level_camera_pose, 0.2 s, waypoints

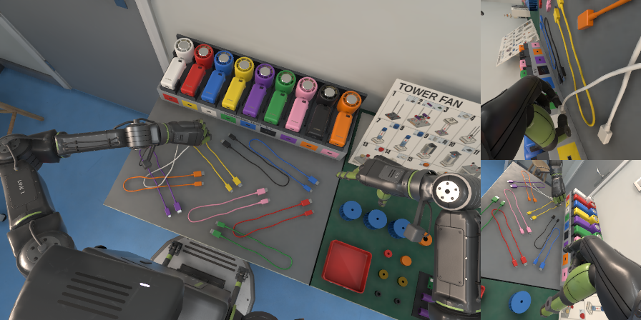R 292 731 171, 0 100 0, -80 -1 60, 72, tips 15 -12 123, 15 106 124, 6 44 75, -10 40 66, -21 39 60. L -123 916 414, 27 66 70, -93 -1 36, 6, tips 18 -32 106, 18 -60 108, 6 -45 63, -10 -42 56, -22 -42 51. Base. Camera 951, 1 95 32, 100 -1 0
R573683293500600500420499560072t500500500i500500500m500500500r500500500l500500500 L469729354527566570407499536006t500500500i500500500m500500500r500500500l500500500 B500500500

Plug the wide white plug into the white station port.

L471730354528566570407500538000t500495498i501506497
